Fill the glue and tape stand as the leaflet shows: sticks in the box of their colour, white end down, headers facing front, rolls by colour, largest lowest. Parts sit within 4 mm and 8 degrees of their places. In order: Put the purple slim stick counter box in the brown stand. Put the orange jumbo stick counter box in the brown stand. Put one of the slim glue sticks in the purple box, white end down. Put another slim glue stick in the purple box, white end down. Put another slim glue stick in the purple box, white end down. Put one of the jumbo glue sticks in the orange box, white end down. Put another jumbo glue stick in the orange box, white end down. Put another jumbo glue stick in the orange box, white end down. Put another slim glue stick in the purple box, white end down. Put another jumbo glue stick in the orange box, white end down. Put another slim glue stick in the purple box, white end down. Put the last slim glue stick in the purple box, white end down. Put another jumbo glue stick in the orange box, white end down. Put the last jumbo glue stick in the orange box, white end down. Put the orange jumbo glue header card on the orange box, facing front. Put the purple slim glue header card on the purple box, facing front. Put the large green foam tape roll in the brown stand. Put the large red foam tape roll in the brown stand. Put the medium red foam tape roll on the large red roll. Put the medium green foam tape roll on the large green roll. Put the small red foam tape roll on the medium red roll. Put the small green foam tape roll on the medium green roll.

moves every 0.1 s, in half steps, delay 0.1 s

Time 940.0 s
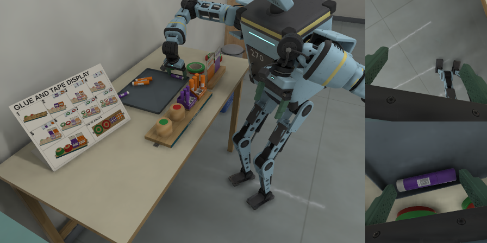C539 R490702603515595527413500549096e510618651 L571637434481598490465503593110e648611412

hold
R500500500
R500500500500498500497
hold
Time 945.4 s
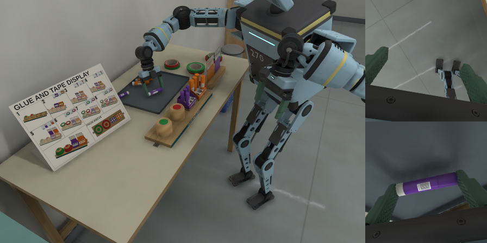C539 R458699560518595475580500560087e499623624 L571637434481598490465503594110e648611412

R500514500
R500518500
R500516500500500500510
hold
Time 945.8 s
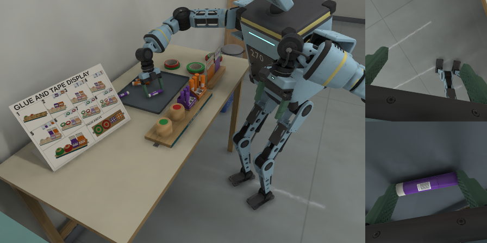C539 R458702560518595475580500560087e499624624 L571637434481598490465503593110e648611412

hold
hold
hold
hold
hold
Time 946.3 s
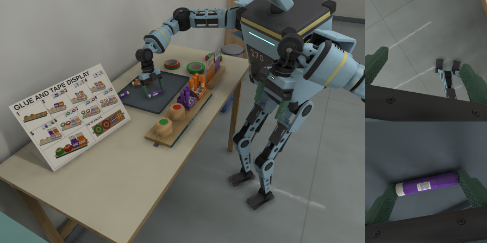C539 R458703560518595475580500560097e499625624 L571637434481598490465503593110e648611412

hold
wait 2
R498480502
R496458504500502500500
R498446506502510502500
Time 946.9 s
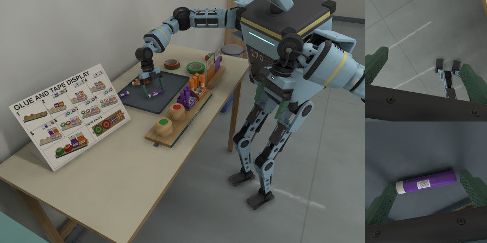C539 R458700560518595475580500560097e499624624 L571637434482598490465503593110e648611412

R500450508504520502497e505466520
R502468508504530502500e507468522
R506488508504534504497
R508500508504536504500
